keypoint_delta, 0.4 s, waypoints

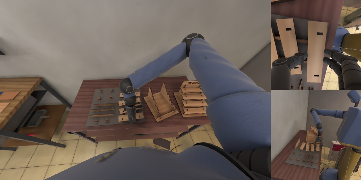R -32 730 298, 0 100 -3, 15 -3 -99, 47, tips 0 -36 176, 15 34 178, -15 34 178. Camera 794, 0 78 62, 100 0 0

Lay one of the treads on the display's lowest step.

R519421502509499487486500515t500514496i500489498m500489497
